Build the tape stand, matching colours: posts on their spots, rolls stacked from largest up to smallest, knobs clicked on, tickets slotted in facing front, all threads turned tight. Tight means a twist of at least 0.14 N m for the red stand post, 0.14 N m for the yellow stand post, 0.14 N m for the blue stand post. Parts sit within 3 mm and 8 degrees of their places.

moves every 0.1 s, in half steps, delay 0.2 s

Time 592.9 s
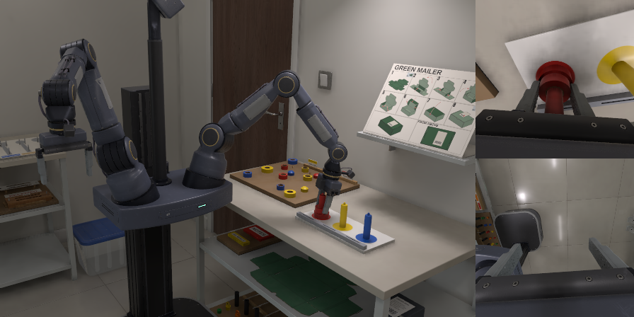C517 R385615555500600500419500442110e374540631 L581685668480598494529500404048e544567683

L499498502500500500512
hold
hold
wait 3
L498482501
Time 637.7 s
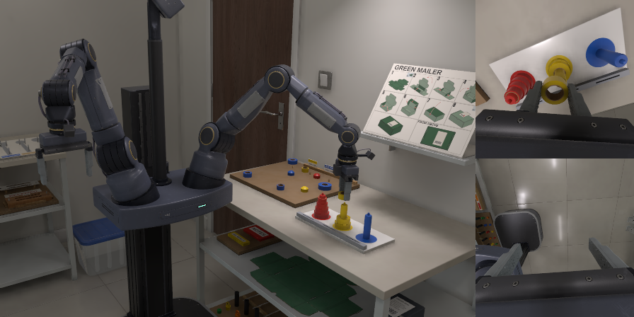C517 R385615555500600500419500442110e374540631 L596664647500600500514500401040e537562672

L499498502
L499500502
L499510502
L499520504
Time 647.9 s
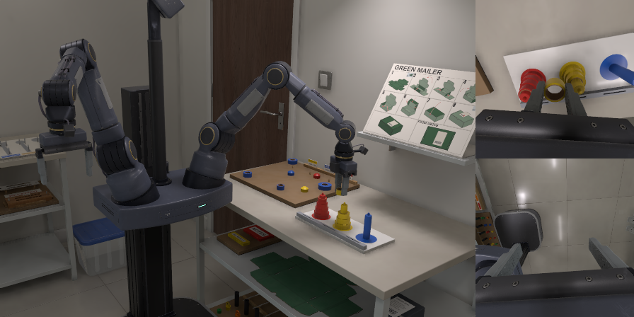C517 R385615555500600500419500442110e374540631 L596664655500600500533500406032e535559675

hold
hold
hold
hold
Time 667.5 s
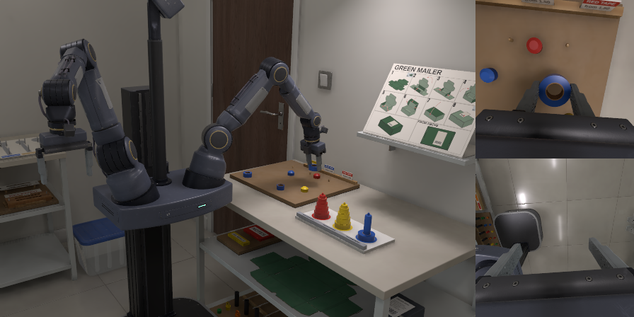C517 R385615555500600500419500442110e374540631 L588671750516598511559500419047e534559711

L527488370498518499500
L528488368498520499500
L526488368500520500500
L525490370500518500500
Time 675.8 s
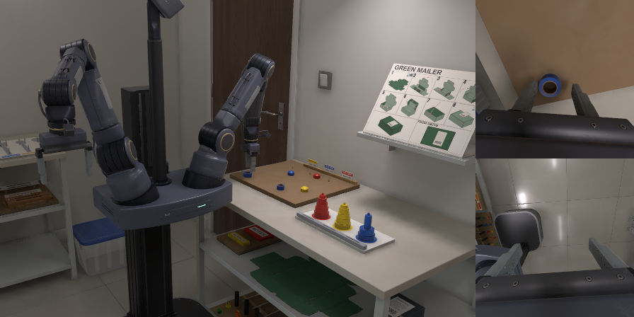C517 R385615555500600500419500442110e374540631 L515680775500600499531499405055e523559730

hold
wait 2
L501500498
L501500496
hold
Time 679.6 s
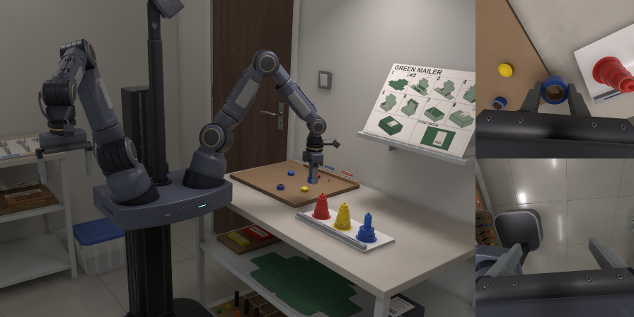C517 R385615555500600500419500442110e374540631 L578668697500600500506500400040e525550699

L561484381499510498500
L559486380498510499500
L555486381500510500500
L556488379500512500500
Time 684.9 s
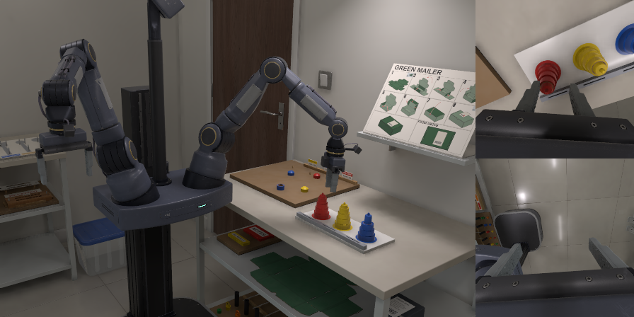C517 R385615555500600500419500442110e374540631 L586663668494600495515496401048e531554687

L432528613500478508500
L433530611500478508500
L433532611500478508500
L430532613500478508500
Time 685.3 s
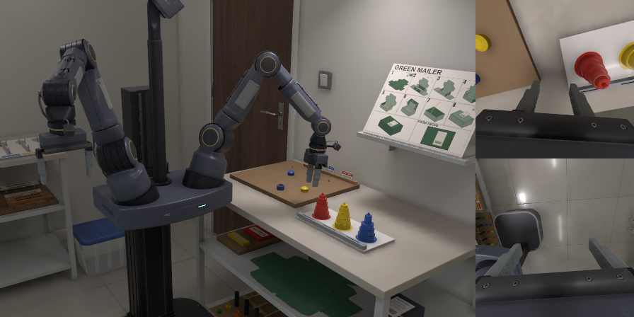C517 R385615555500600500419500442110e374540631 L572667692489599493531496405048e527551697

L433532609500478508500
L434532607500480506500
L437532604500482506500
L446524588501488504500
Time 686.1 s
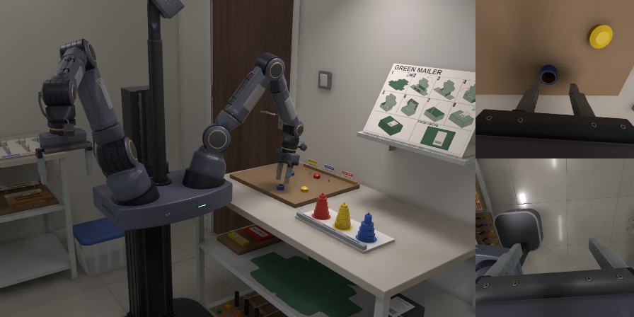C517 R385615555500600500419500442110e374540631 L548679733483598489553499415048e530555709

hold
hold
hold
hold
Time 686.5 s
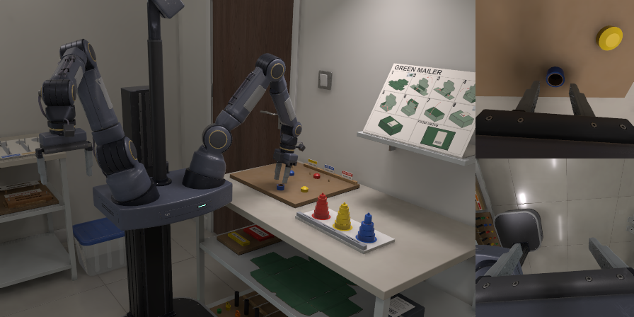C517 R385615555500600500419500442110e374540631 L547680734483598489553500415048e531556710

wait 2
L501518498
L501536498
L500542500
L499532502500498500477
L499518502
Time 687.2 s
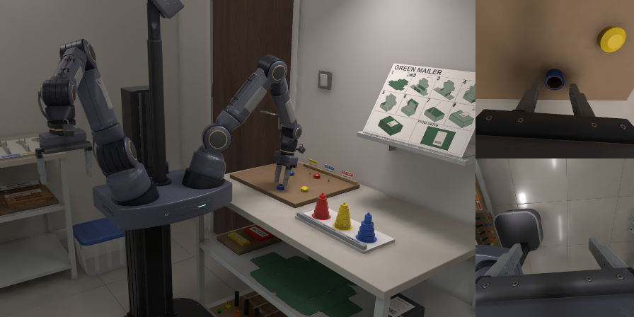C517 R385615555500600500419500442110e374540631 L548684734483598489553500415048e533558710

L500506500500500500500
hold
hold
hold
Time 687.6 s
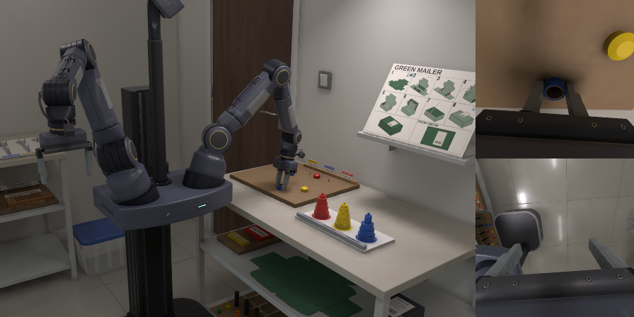C517 R385615555500600500419500442110e374540631 L548688734483598489554500416032e537562711

L500494500
L502470494500500500490
L509444484
L523432459500498500500
L537440432500496500500
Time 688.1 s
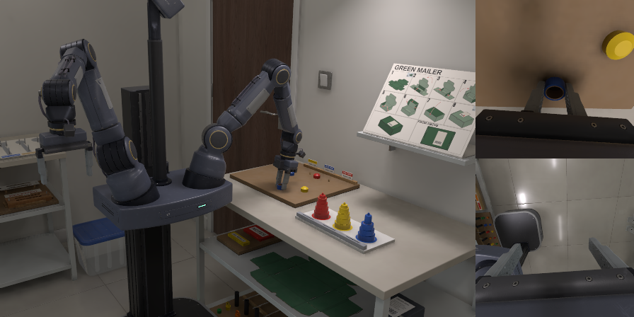C517 R385615555500600500419500442110e374540631 L548686734482598489553500415032e536560711

L553452407500494500500
L564462394500490500500
L568466387500488500500
L567468384500488500500
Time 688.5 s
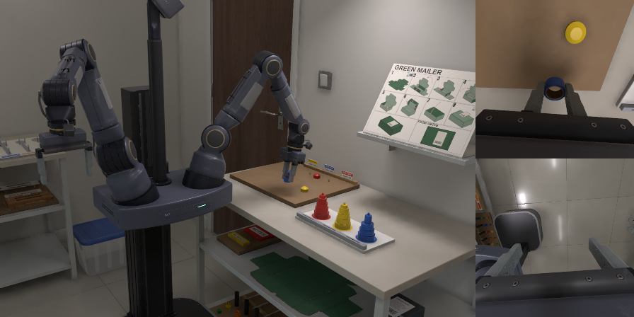C517 R385615555500600500419500442110e374540631 L555674721483598489555500417032e527552704

L567468384498488499500
L566466386499488498500
L566468386501488498500
L566472386500488500500
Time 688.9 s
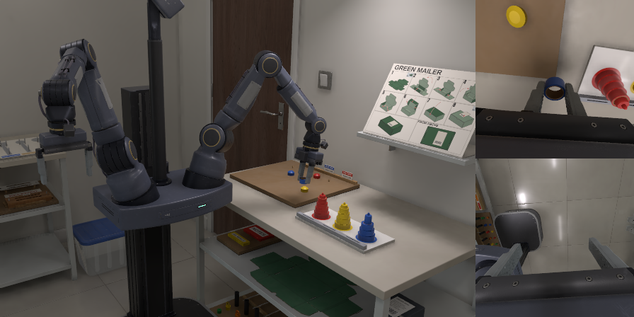C517 R385615555500600500419500442110e374540631 L569667697484598488562500422032e527551697

L567482384498488499500
L569490383498488499500
L567498382498488499500
L567502384498488499500
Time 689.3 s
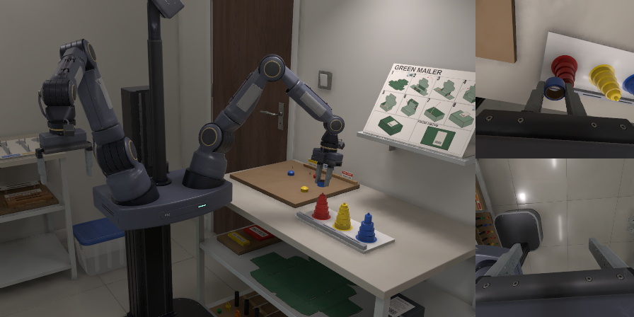C517 R385615555500600500419500442110e374540631 L583662673485598486568500427032e532554688

L569504383499488498500
L568504387501488498500
L565506388500490500500
L563508390498490499500
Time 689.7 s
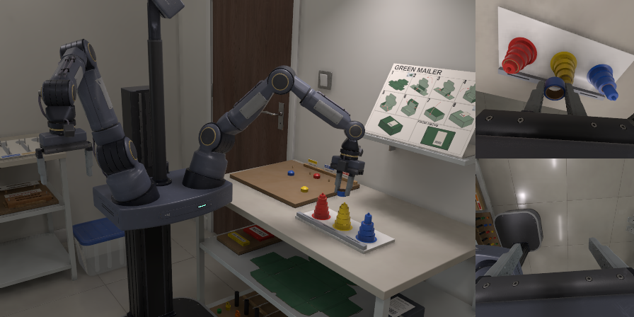C517 R385615555500600500419500442110e374540631 L597662649486598485574500433032e540564674

L553508409
L539506434499496498500
L523502465
hold
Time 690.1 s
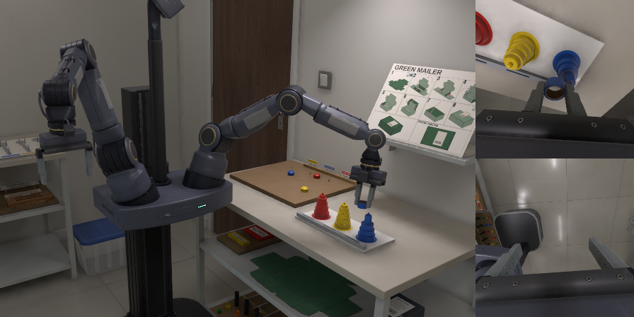C517 R385615555500600500419500442110e374540631 L609664627487598484578501438032e548580662

hold
hold
hold
hold
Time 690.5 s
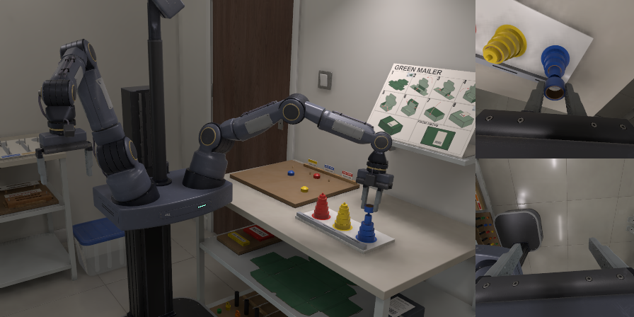C517 R385615555500600500419500442110e374540631 L612664622487598484579500439032e549585659

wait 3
L498510501
L498522501
L498532501
L499534502
L499538502
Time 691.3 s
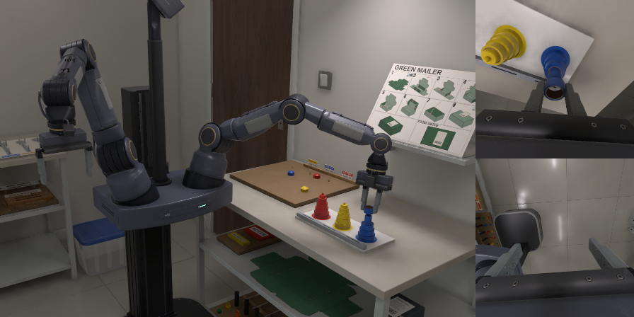C517 R385615555500600500419500442110e374540631 L612666622487598484579500439032e550586659

L498538501
L498524501
L498508501
L499498502
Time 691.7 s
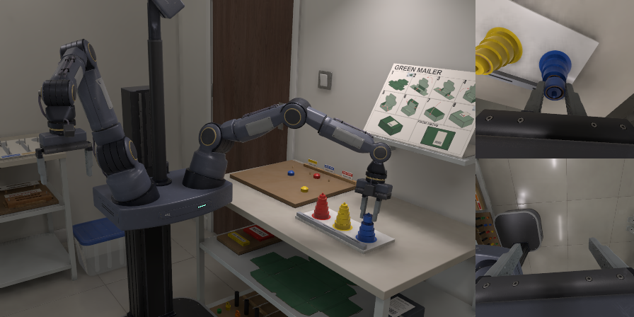C517 R385615555500600500419500442110e374540631 L612674622487598484579500439032e551589659

hold
L499498502500500500512
hold
hold
hold
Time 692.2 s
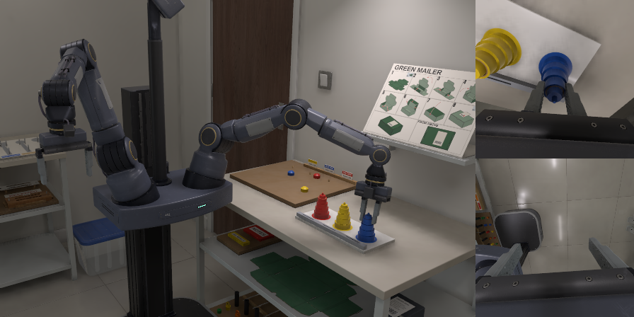C517 R385615555500600500419500442110e374540631 L612676622487598484579500439032e551590659

hold
hold
L498492501
L496466505
L494440513
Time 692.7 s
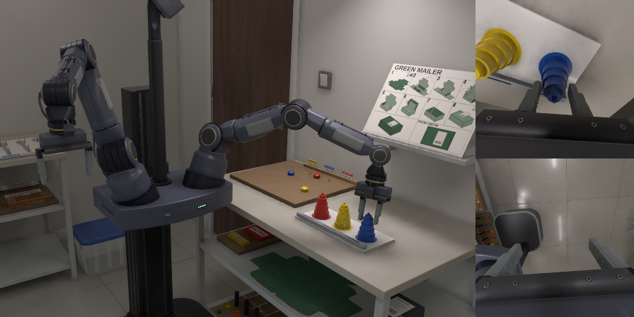C517 R385615555500600500419500442110e374540631 L612676622487598484579500439044e551590659

L488430534
L480440559500502500503
L473466588501504498500
L466490613503508497500
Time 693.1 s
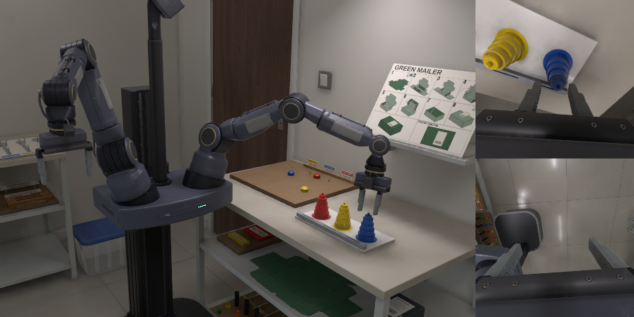C517 R385615555500600500419500442110e374540631 L611666625488598484579500439044e549583661

L459508628503510497500
L459512630503512497500
L458516631504512495500
L459516628504510495500
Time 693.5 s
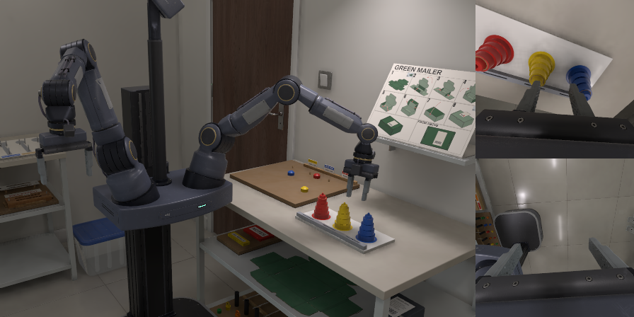C517 R385615555500600500419500442110e374540631 L605663646489598485576499435047e544569672

L458516631504510495500
L460514630503512497500
L460514630505512497500
L460516630505512497500
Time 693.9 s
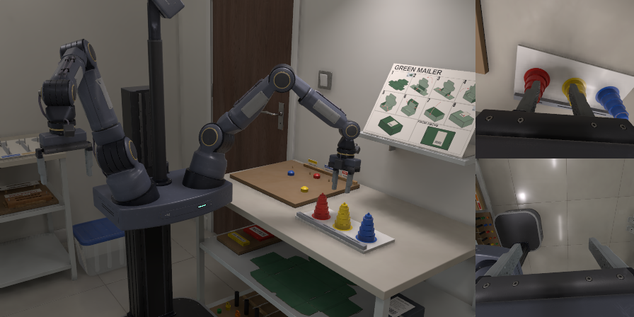C517 R385615555500600500419500442110e374540631 L597666673492599488571497429047e539561684

L459516630504512495500
L459514630504512495500
L458514631504510495500
L459516628505510497500
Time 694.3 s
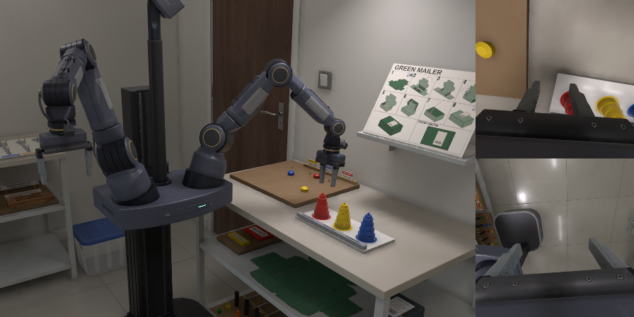C517 R385615555500600500419500442110e374540631 L589670699494599491564497423047e537558695

L459516628505512497500
L460516626505512497500
L459514628503512497500
L459514628503512497500
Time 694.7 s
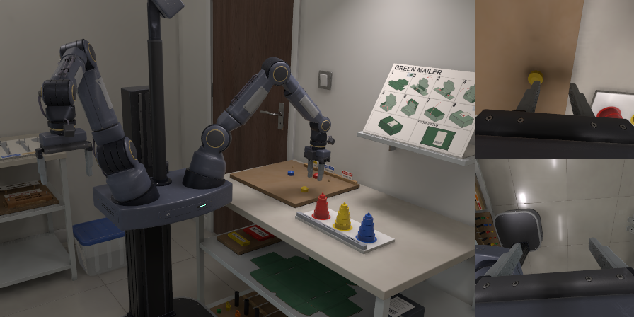C517 R385615555500600500419500442110e374540631 L581673726496600494558498418047e535559705

L459516628506512495500
L459516628506510495500
L460516626503510497500
L461514622503508497500
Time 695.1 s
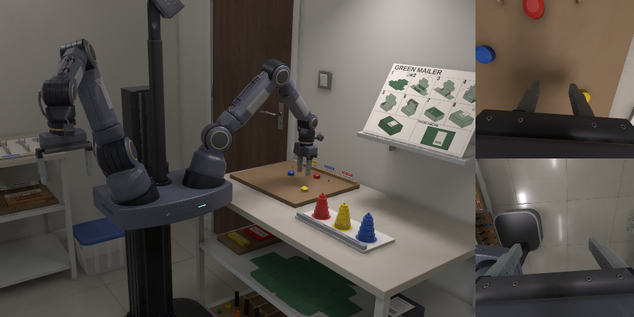C517 R385615555500600500419500442110e374540631 L574676753498600497551499414047e536562715

L468512597502506499500
L474508572
L486504540
L495500515502500499500
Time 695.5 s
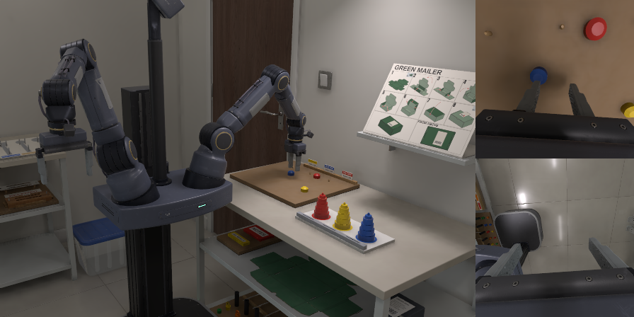C517 R385615555500600500419500442110e374540631 L566680777500600499546499411047e537569727

hold
hold
hold
L498498499
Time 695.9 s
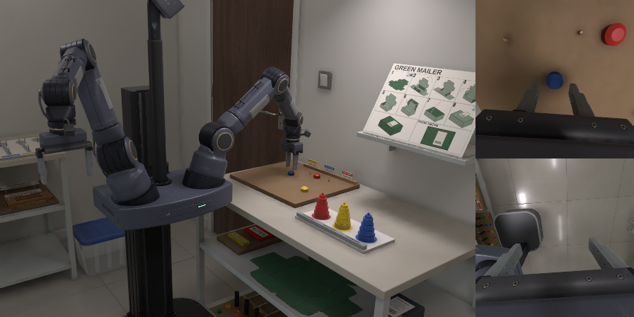C517 R385615555500600500419500442110e374540631 L565680782500600500545500411047e537571729

hold
L497498497
hold
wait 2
L499516502
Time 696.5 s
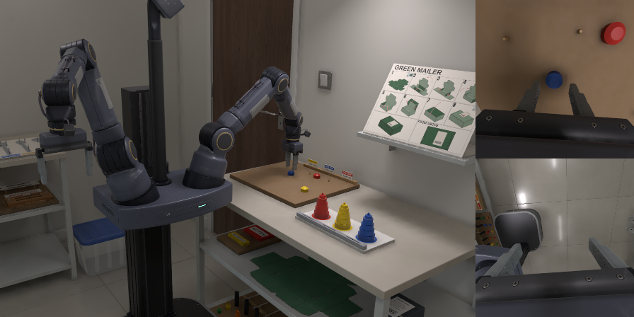C517 R385615555500600500419500442110e374540631 L565680782500600500545500411047e537571729

L501534502
L499542502
L500534500500500500473
L498518499
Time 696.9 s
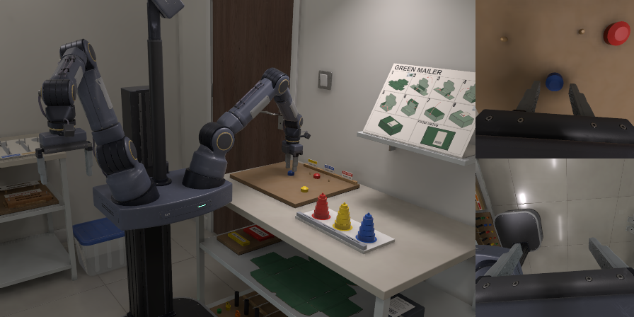C517 R385615555500600500419500442110e374540631 L565684782500600500545500411047e538573730

hold
L498498499
hold
hold
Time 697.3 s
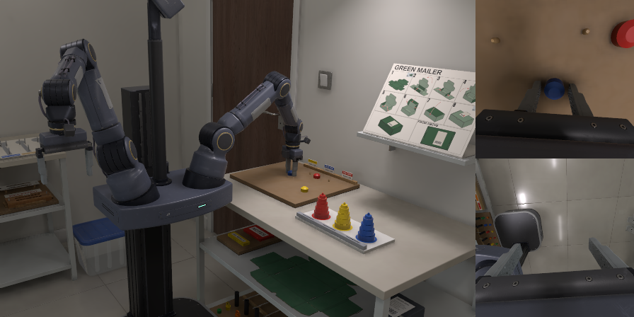C517 R385615555500600500419500442110e374540631 L565688782500600500545500411037e539576732

L500494500
L502470494
L505446483
L511442455
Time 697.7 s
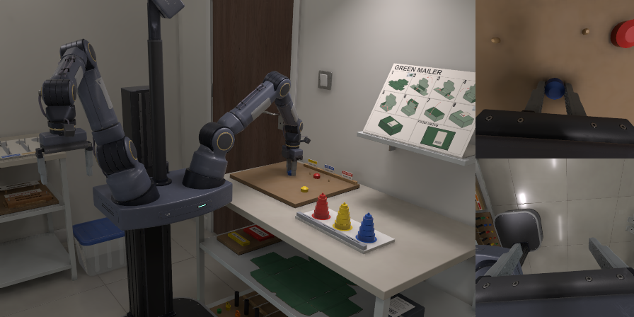C517 R385615555500600500419500442110e374540631 L565688782500600500545500411031e539576732

L520452429500502500500
L530468400500506500500
L535478383500510500500
L538484376500510500500
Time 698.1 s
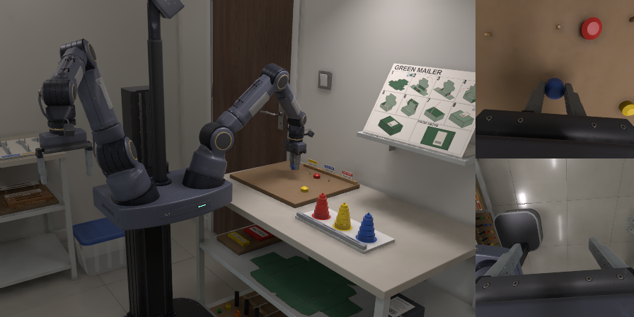C517 R385615555500600500419500442110e374540631 L568677771500600501544500410031e536567724

L538484374498510499500
L536486375498512499500
L537486373500512500500
L538486376500510500500
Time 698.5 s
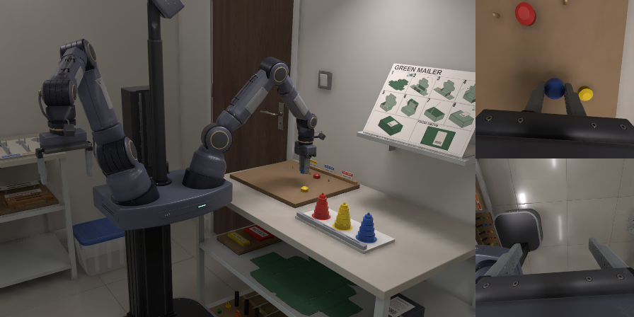C517 R385615555500600500419500442110e374540631 L576674746500600500538500407031e534560713

L538486374500510500500
L538486374498512499500
L539484372498512499500
L538486374500510500500
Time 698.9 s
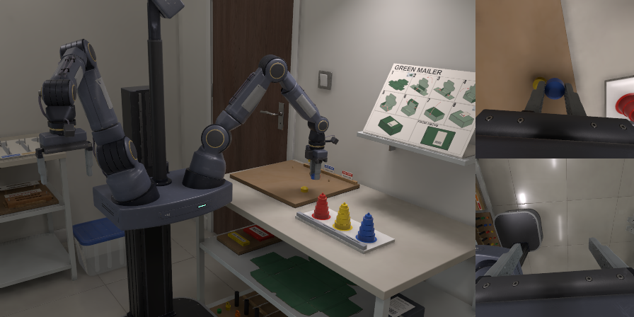C517 R385615555500600500419500442110e374540631 L583671720500600501530500405031e533556704

L538486376500510500500
L538486374500512500500
L537486378498512499500
L538486376498510499500
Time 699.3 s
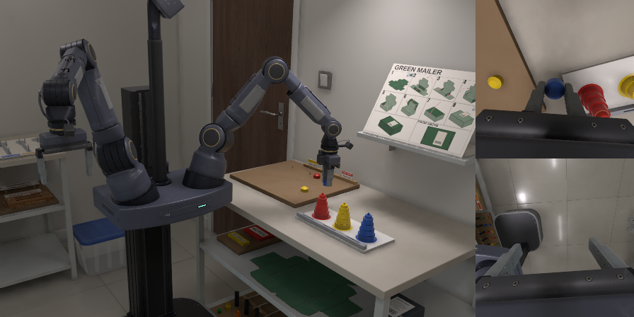C517 R385615555500600500419500442110e374540631 L591669693500600500523500403031e534556694

L538484376500510500500
L537486378500512500500
L536486373500512500500
L537488373498510499500
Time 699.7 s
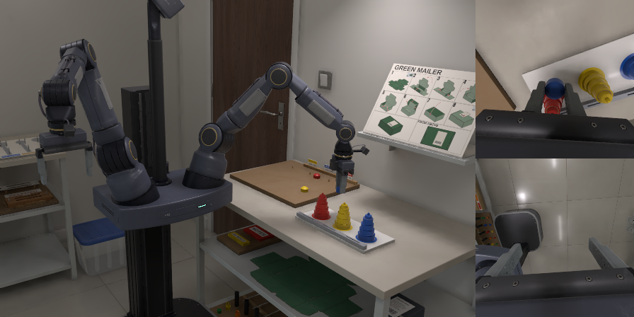C517 R385615555500600500419500442110e374540631 L599666668500600500515500401031e538560683

L538488374499510498500
L537492379499510498500
L534496383500508500500
L528502402500506500500
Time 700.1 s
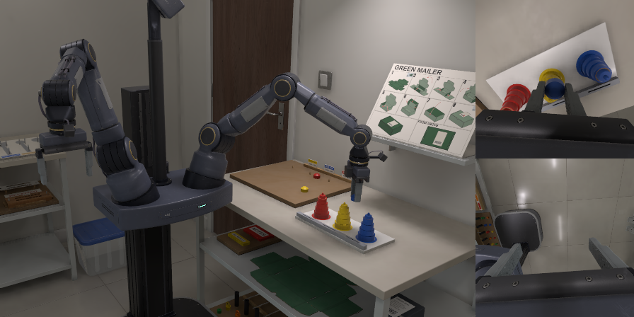C517 R385615555500600500419500442110e374540631 L607664642500600500507500400031e542568670

L522504429
L511500464
L503498489
hold
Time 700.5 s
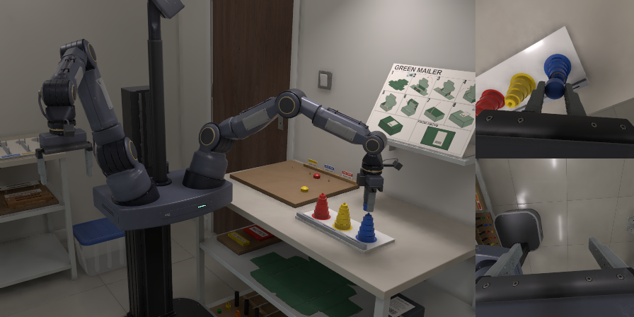C517 R385615555500600500419500442110e374540631 L612664623500600501504501400031e546580658

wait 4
L499498504
hold
hold
hold
L499508502
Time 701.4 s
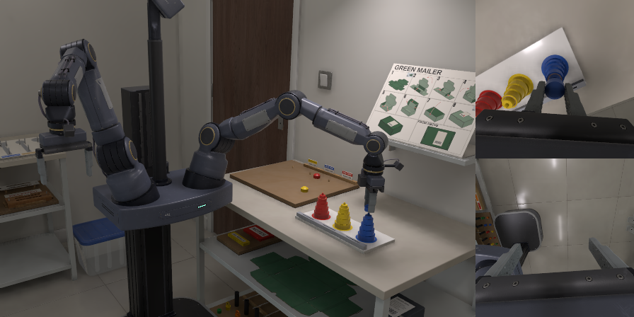C517 R385615555500600500419500442110e374540631 L612664623500600500504500400031e546581658

L498516501
L498522501
L498520499
L499520502
L499520502
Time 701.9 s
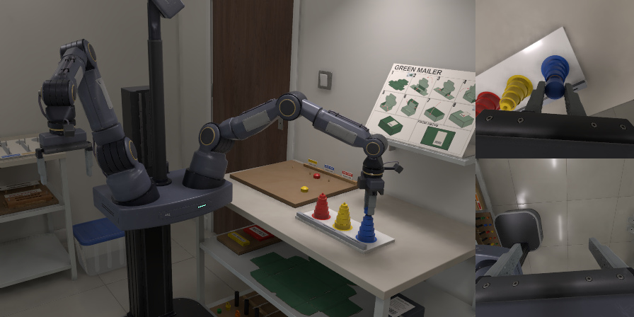C517 R385615555500600500419500442110e374540631 L612667623500600500504500400031e547583657

L499528502
L499536502
hold
L499536502
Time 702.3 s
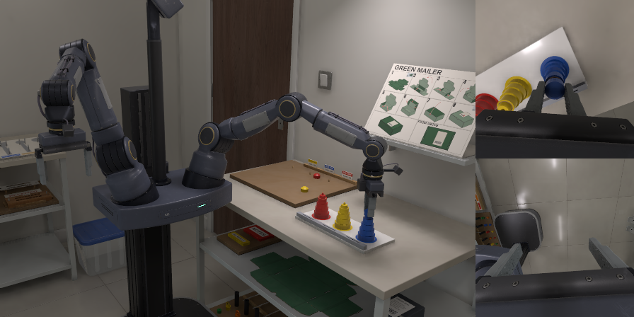C517 R384615555500600500419500442110e374540631 L612668623501600500504500400031e547584657

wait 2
L499522502
L499510502
L499502502
L499494502
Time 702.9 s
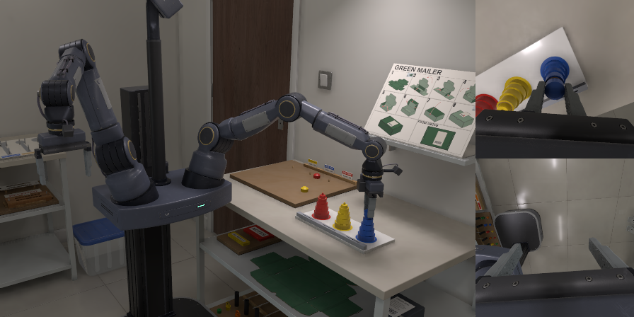C517 R384616555500600500419500442110e374540631 L612669623501600500504500400031e547584657

hold
hold
hold
hold
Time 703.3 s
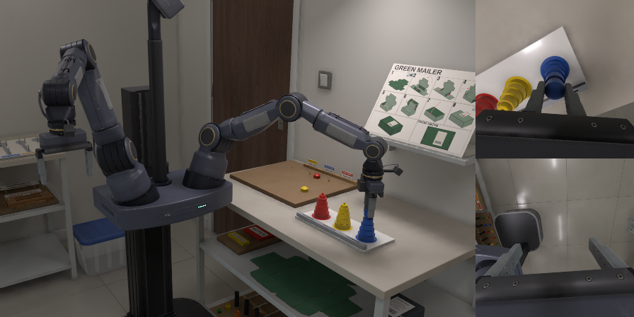C517 R385615555500600500419500442110e374541631 L612669623500600500504500400031e547583657

L498498501
hold
hold
hold
L499498502500500500511
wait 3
L498496501
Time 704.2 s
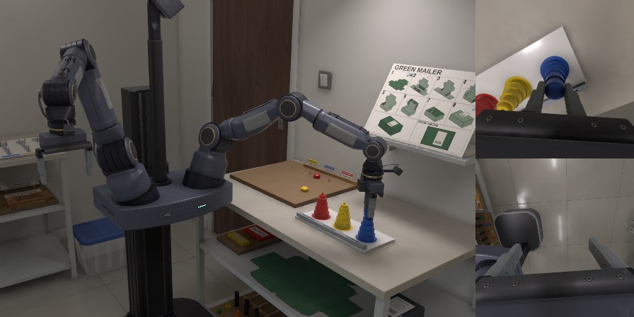C517 R385615555500600500419500442110e374540631 L612669623500600500504500400031e547583657

L496472505
L495442511
L489436530
L480454550500500500504
